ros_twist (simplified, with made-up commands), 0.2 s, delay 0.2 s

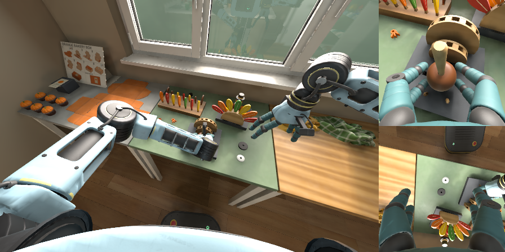R 413 -261 276, 0 0 -100, 0 100 0, 112, tips 19 -66 131, 19 66 131, -19 66 131, -19 -66 131. L 510 -27 64, 69 5 -72, 5 -100 -2, 49, tips 19 32 131, 19 -33 131, -19 -33 131, -19 33 131. Base. Camera 130 5 637, 62 6 -78, 9 -100 0

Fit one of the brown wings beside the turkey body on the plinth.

right_twist: {linear: {x: 0.000, y: 0.000, z: 0.000}, angular: {x: 0.00, y: 0.00, z: 0.00}}
right_gripper: {position: 0.112}
right_thumb: {thumb_x: 0.000, thumb_y: 0.000, thumb_z: 0.000}
right_index: {index_x: 0.000, index_y: 0.000, index_z: 0.000}
right_middle: {middle_x: 0.000, middle_y: 0.000, middle_z: 0.000}
right_ring: {ring_x: 0.000, ring_y: 0.000, ring_z: 0.000}
left_twist: {linear: {x: -0.001, y: -0.001, z: 0.200}, angular: {x: 0.00, y: 0.00, z: 0.00}}
left_gripper: {position: 0.064}
left_thumb: {thumb_x: 0.000, thumb_y: 0.000, thumb_z: 0.000}
left_index: {index_x: 0.000, index_y: 0.000, index_z: 0.000}
left_middle: {middle_x: 0.000, middle_y: 0.000, middle_z: 0.000}
left_ring: {ring_x: 0.000, ring_y: 0.000, ring_z: 0.000}
cmd_vel: {linear: {x: 0.000, y: 0.000}, angular: {z: 0.00}}
